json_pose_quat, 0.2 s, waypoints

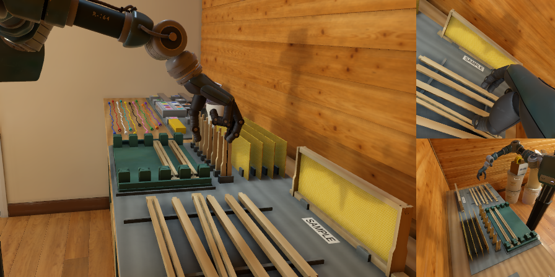R 366 -577 1114, 0 0 -100, 94 -34 0, 52, tips 15 14 124, 24 80 126, 6 81 125, -10 40 66, -22 39 59. Base. Camera -58 -1281 1323, 49 84 -25, 87 -50 3
{"arm": {"position": [0.366, -0.577, 1.114], "rotation": [0.001, 0.818, 0.576, -0.001], "gripper": 0.052, "thumb": [0.015, 0.014, 0.124], "index": [0.024, 0.080, 0.126], "middle": [0.006, 0.081, 0.125], "ring": [-0.010, 0.040, 0.066], "little": [-0.022, 0.039, 0.059]}, "base": [0.000, 0.000, 0.000]}

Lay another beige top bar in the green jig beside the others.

{"arm": {"position": [0.366, -0.576, 1.112], "gripper": 0.049, "thumb": [0.015, 0.017, 0.124], "index": [0.024, 0.077, 0.126], "middle": [0.006, 0.078, 0.125], "ring": [-0.010, 0.040, 0.065], "little": [-0.021, 0.040, 0.059]}}
